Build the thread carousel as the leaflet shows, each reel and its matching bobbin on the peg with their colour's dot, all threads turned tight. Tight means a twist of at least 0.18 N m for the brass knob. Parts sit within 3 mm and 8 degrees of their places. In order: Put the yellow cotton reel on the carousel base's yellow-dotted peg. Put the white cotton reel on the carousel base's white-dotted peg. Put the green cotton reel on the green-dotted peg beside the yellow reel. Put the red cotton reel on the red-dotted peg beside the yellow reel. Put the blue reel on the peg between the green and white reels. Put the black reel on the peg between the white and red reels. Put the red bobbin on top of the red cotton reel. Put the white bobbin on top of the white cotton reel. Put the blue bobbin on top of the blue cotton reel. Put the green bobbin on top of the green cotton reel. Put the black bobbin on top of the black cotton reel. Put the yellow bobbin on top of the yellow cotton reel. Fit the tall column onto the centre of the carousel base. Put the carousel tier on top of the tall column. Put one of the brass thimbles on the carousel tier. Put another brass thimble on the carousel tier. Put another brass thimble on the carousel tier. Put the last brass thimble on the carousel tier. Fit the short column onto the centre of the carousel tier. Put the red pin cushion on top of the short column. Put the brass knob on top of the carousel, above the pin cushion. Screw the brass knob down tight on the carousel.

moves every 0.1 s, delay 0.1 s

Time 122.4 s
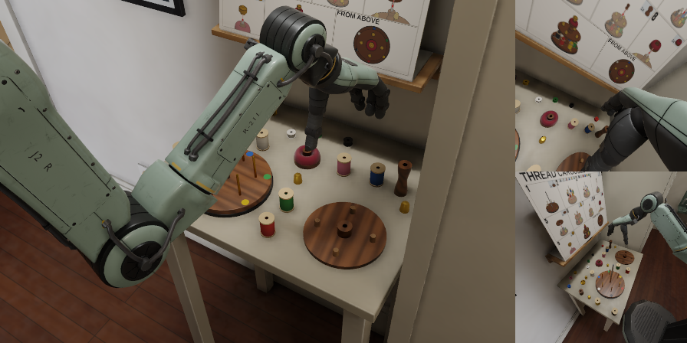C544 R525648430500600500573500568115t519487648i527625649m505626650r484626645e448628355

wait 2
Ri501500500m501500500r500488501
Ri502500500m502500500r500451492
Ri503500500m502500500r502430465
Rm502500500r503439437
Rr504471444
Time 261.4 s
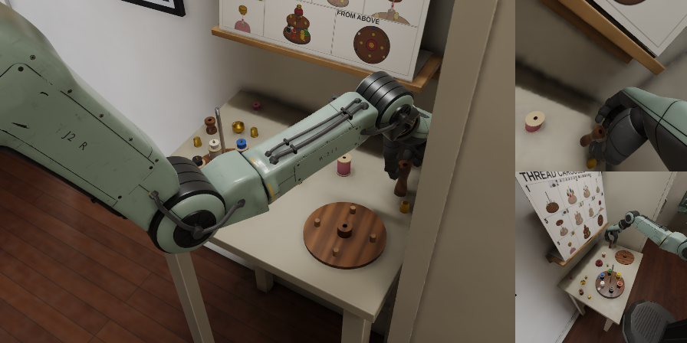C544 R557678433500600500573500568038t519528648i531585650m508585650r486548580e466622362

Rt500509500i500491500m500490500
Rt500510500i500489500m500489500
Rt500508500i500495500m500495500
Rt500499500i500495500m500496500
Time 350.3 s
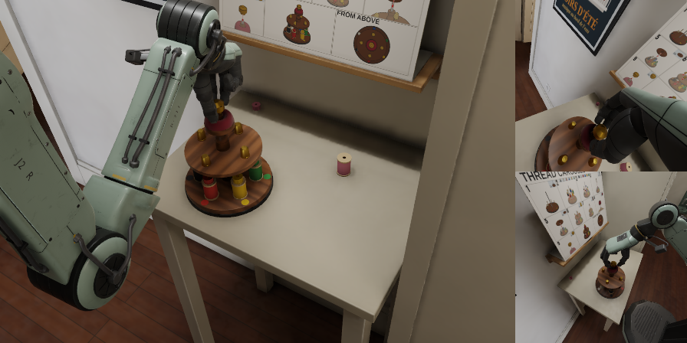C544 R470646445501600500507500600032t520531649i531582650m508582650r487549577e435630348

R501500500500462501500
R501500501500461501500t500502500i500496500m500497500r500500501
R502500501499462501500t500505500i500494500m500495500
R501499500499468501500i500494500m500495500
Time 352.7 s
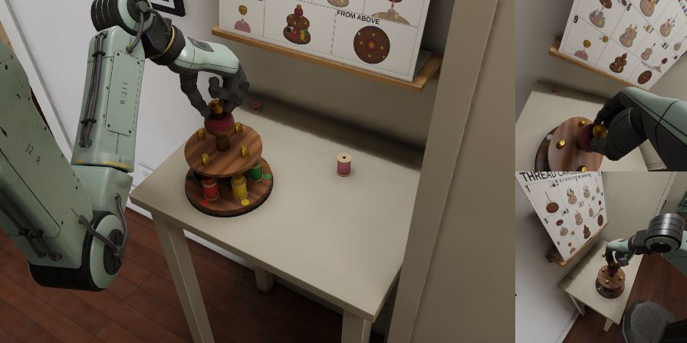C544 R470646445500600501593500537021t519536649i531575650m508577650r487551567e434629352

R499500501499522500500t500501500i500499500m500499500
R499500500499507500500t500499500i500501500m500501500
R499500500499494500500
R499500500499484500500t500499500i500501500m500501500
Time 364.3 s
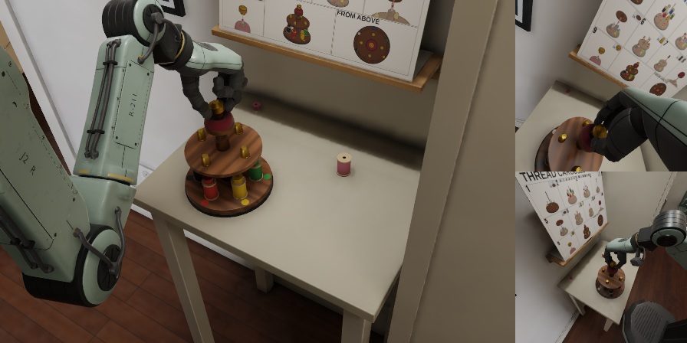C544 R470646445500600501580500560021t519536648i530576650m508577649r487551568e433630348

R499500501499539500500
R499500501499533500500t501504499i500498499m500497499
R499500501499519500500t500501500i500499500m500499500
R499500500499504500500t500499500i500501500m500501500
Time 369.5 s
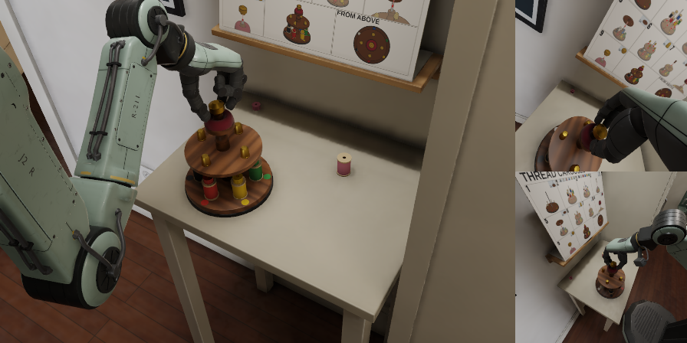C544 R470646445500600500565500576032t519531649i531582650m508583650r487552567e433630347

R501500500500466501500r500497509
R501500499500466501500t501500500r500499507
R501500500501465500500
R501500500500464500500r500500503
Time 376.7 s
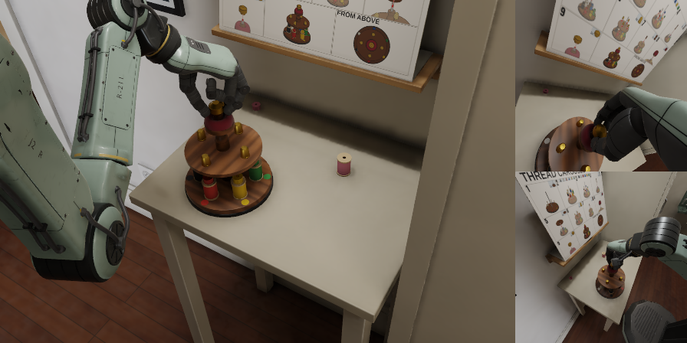C544 R470646445500600501597500525021t519536648i531575650m508577649r487551567e433629355

R499500500499508500500t500499500i500501500m500501500
R500500500499496500500
R500501499499485501500t500499500i500501500m500501500
R500501499499473501500t500499500i500501500m500501500
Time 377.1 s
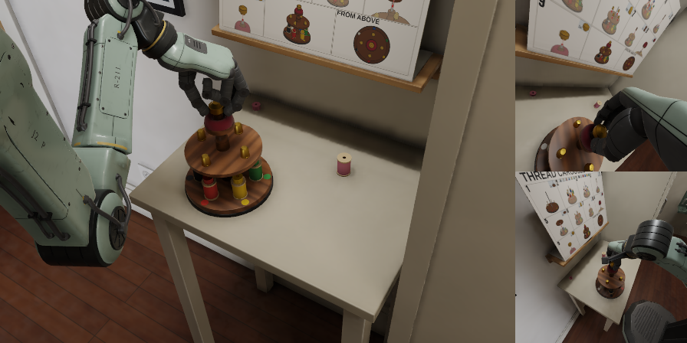C544 R470646445500600500599500517024t519534648i531577650m508578650r487551567e433628360

R500500499500465500500t500496500i500503500m500503500
R500500499501462500500i499503500
R500499499501463500500t500498500
R501499499501464500500i500502500r500499502
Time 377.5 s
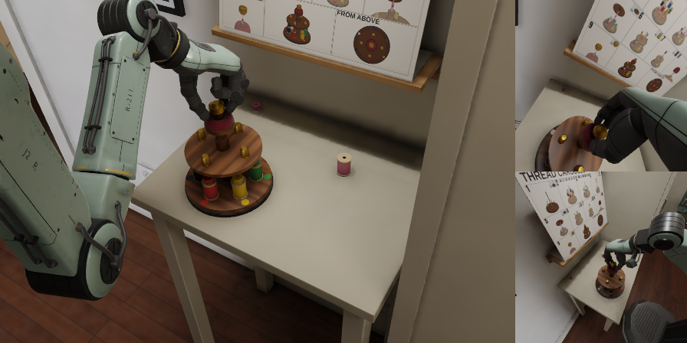C544 R470647445500600499577501564030t519531648i531580650m508581650r487551567e433630350

R501500500501465500500r500498506
R501500500501466500500t501500500
R501499500501466500500t501499500r500499507
R501499500500465501500r500499507
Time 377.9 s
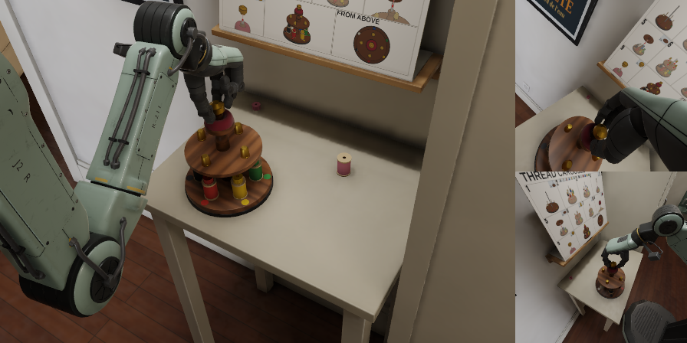C544 R470647445501600500533500594031t519531648i531581650m508581650r487549573e434630345

R501500500500464501500
R501500500500464500500
R501500500500462500500r500500501
R501500501500461501500t500502500i500496500m501498500r500500501
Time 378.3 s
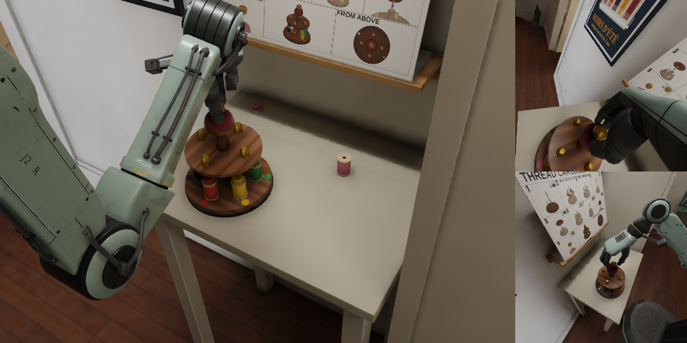C544 R470647445501600500479500598032t519530648i531581650m508581650r487548579e438629351

R502500501500461501500t500504500i500494500m501495500
R502499500499467501500t500504500i500494500
R501499500499483501500t500504500m500495500
Rt500504500i500499499m499500500
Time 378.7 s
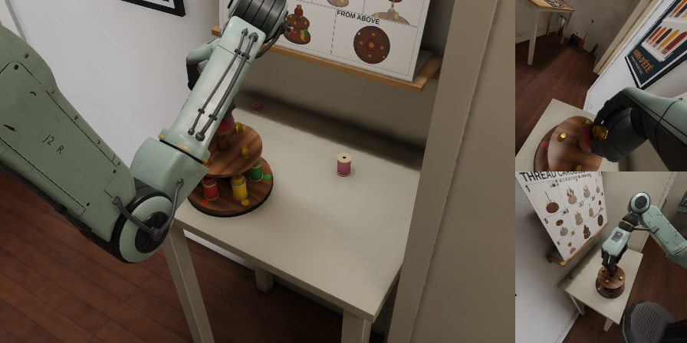C544 R470646445500600500433500574025t520534648i531577651m509578650r487548580e448626362

Rt500499500i500497499m500499500
R500500499500500500500t500503499i499495499m500498499r500500499
Rt501505498i499494499m500496498r500500496
R500500500t501505499i499495499m500497499
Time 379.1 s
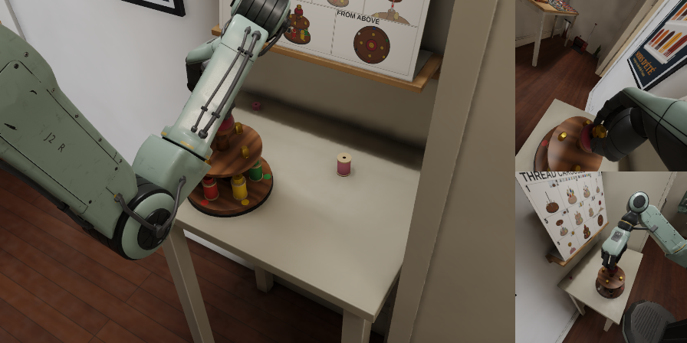C544 R470646445500600500432500573022t519535648i531576650m508577650r487548579e449626364

R500500499500506500500t500506499i499495499m500497499r500500496
R500500499500522500500t500505499r500500497
R500500499500536500500m500497499r500500497
R499500499500541500500t501506499m500496499r500500497
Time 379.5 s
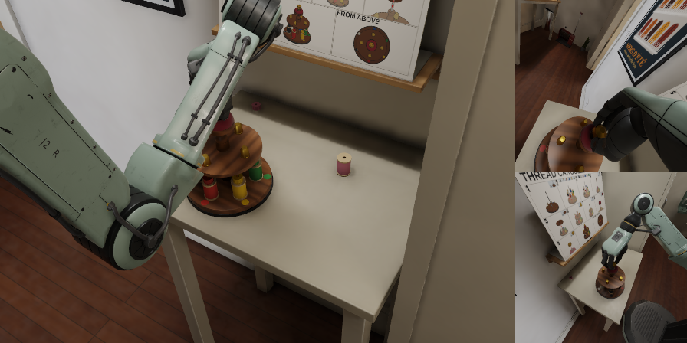C544 R470647445500600500450500587021t519535648i531575650m508576650r487548574e446627360

R499500499500540499500t502507498i499495498r500501497
R500500499500537499500t503508498i499494498m500495498r500501497
R500500499500536500500r500501497
R499500500501535500500r500501497
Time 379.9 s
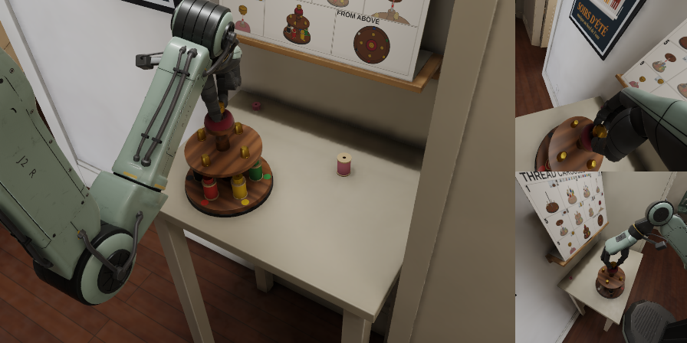C544 R470647445499600499508501600021t519536648i531575650m508576650r487549570e437630349

R499500500501534499500
R499500500500534499500
R499500500500534499500r499502499
R499500500500534500500
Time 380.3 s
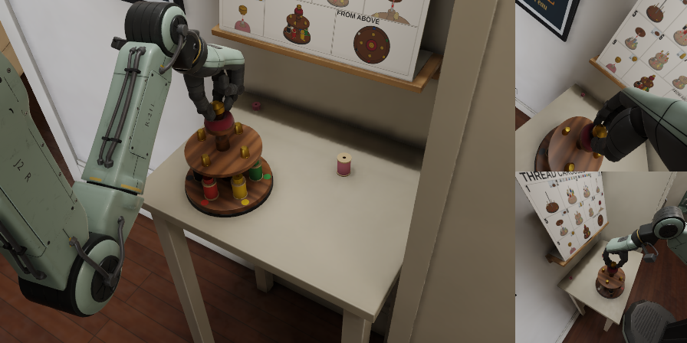C544 R470647445500600500557500582020t519536648i531575650m508576650r487550568e433630345

R499500500499535500500
R499500500499536500500
R498500501499538500500
R498499501499538500500t501506499i499496499m500497499
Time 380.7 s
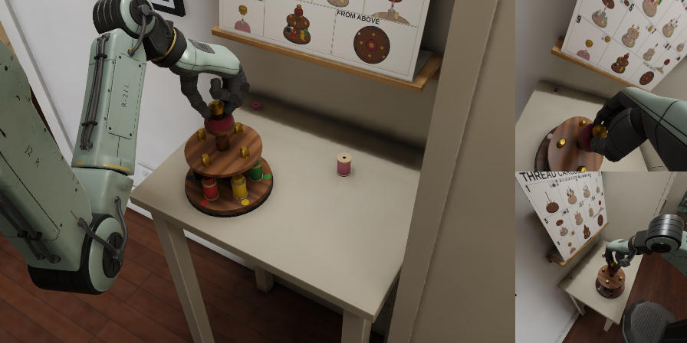C544 R470647445500600501592500540020t519536648i531575650m508576650r486552567e433630351

R499499501499525500500t500502500i500499500m500499500
R499500501499510500500t500499500i500501500m500501500
R499500500499497500500
R499500499500486500500t501499500i500501500
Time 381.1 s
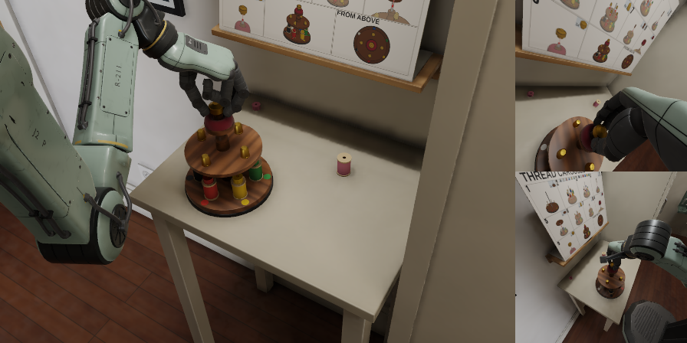C544 R470647445500600500599500511023t518535648i532576650m508578650r486552567e433628361

R500500499500475500500t501499500i500501500m500501500
R500500500500466500500t500497500i500503500m500503500
R500500500500462500500t500497500m500504500
R500500499500462500500
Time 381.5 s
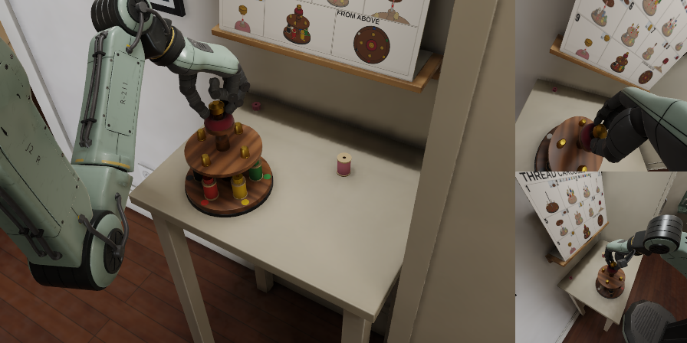C544 R470647445500600499586500551027t519533648i532579650m508580650r486552567e433629353

R500500499501464500500i500503500m500501500r500498505
R501500499501466500500i499502500r500499506
R501500499501466501500t500499501r501499506
R501500500501466501500r501499506
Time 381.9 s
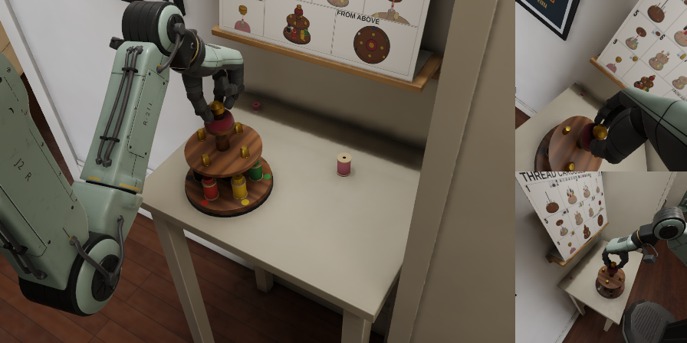C544 R470647445500600499546500589031t519532648i531582650m508582650r486551572e433630345

R501500500500466500500r500499505
R501500500500465500500r500498505
R501500500500464501500
R501500500500462501500
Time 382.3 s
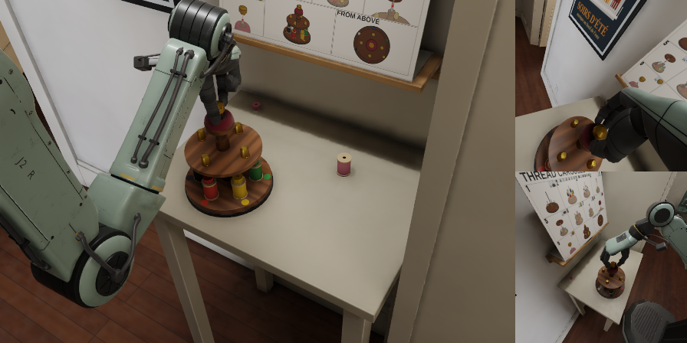C544 R470647445501600500494500600032t519531649i531582650m508582650r486549578e436630349

R501500501500461500500t501504500i500496500m500497500r500500501
R501500501499461500500t501507500i500494500m500495500
R501499500499466501500i500494500m500495500
R501499500499481501500t500502499i500499499m500499499
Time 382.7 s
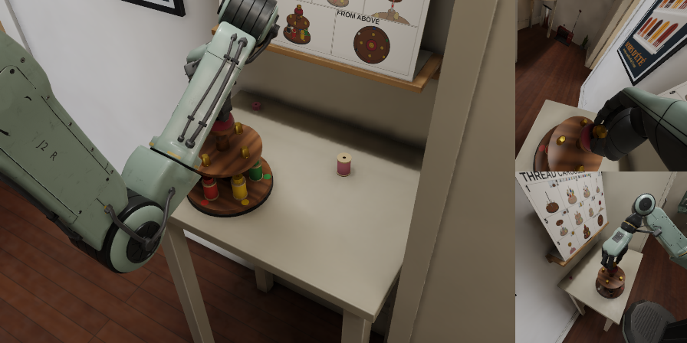C544 R470647445501600501440500580025t520534649i531577650m508578650r486548580e446627360

Rt500504498i500498499m500499499r500500499
Rt500508497i499495498m500498498r500500496
Rt500510498m500497499
Rt501509498i499494499r500500496
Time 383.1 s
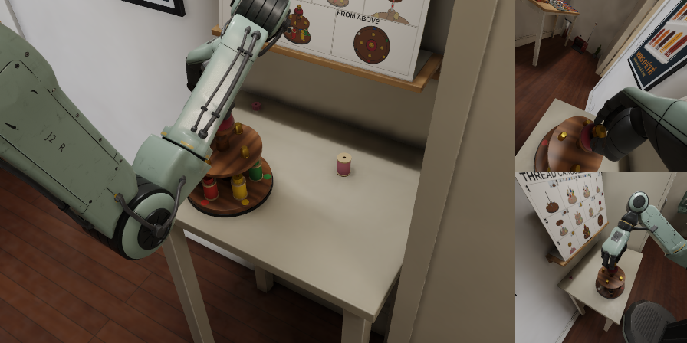C544 R470647445500600500432500573022t519536648i531577650m508577649r487549577e449626364

Rr500500497
R500500500500512500500m500497499r500500497
R499500500500529500500t502509498i499494498r500501497
R499500499500539500500r500501497
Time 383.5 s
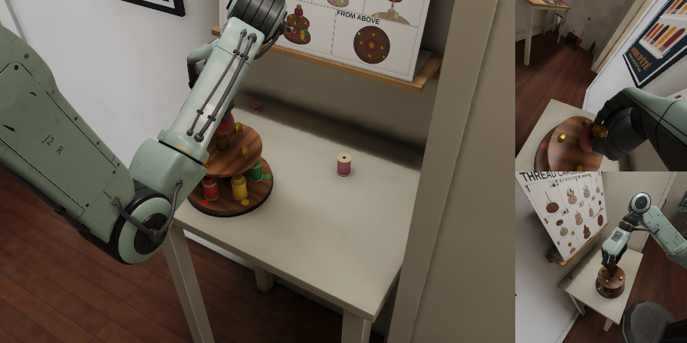C544 R470647445500600500443500582021t519536648i531577650m508576649r487549573e448627362

R499500499500541500500
R499500500501539500500r500501497
R499500500501537499500
R498500500500535499500
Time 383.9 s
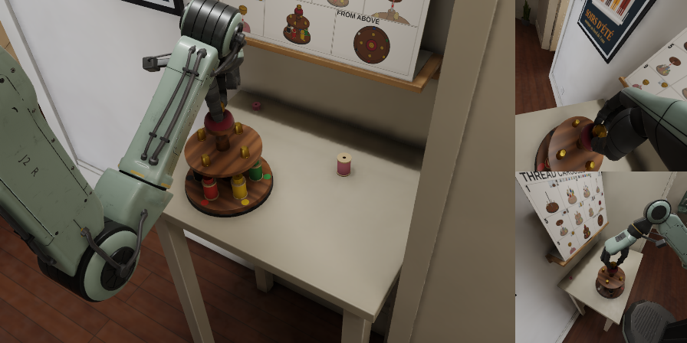C544 R470647445499600500500500600021t519536648i530577650m508576649r486550570e438630351

R498500500500534499500r500501498
R499500500500534500500
R499500500500534500500
R499500501500534499500
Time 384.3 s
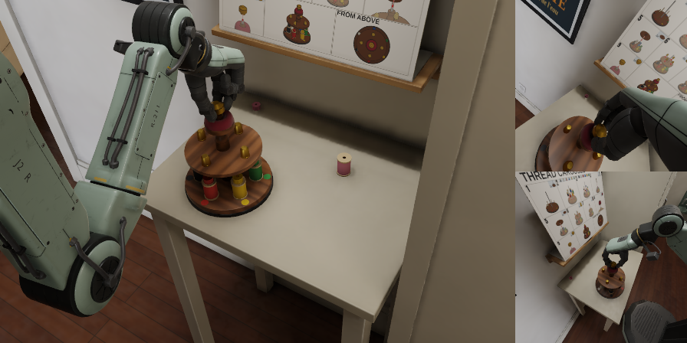C544 R470647445499600500550501587021t519536648i530577650m508576649r486551568e434630345

R499500501500535499500
R499500501500536500500
R499500501500537500500
R499500502499539500500
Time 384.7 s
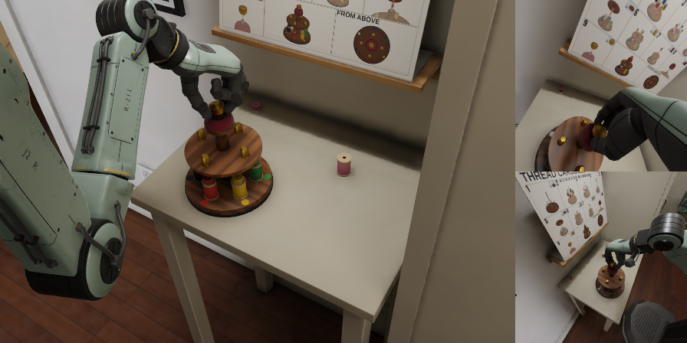C544 R470647445500600501588500548021t519536648i530577650m508576649r486551567e433630350

R499500502499534500500t502505499i500497499m500498499
R499500501499519500500t500501500i500499500m500499500
R499500501499504500500t500499500i500501500m500501500
R500500500499493500500
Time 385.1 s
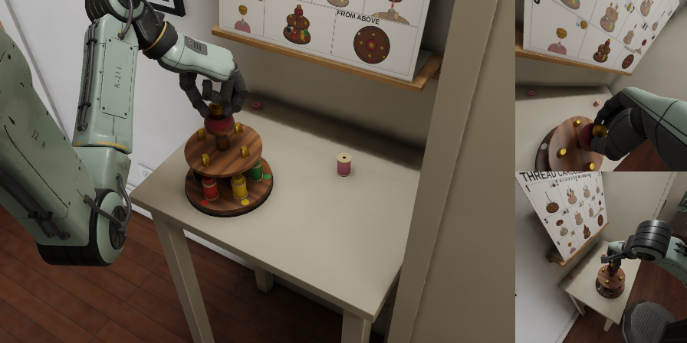C544 R470647445500600501599500511022t518536649i531578650m508577649r486551567e433628360

R500500500500482500500t501499500i500501500m500501500
R500500500500471500500t501499500i500501500m500501500
R500500499500464500500t500497500i500503500m500504500
R500500499500462500500t500497500
